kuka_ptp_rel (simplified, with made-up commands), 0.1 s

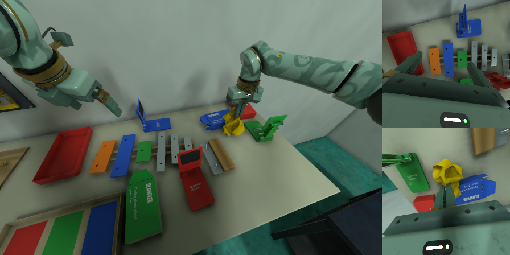R joints 113 30 -96 77 -118 109 0, 614 -183 907, 0 -1 -100, -21 98 -1, 3. L joints 129 61 -89 124 129 -114 91, 493 265 1027, 37 2 -93, -14 -99 -8, 110. Torso joints 203. Base. Camera 210 1 1238, 71 1 -71, 1 -100 0

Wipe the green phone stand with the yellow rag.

R: PTP_REL {A1 -0.28, A2 1.20, A3 -0.38, A4 -0.73, A5 0.08, A6 -0.55, A7 -1.68}
R: GRIP(5.6)
L: PTP_REL {A1 0.04, A2 -0.14, A3 -0.03, A4 -0.02, A5 0.03, A6 -0.04, A7 0.12}
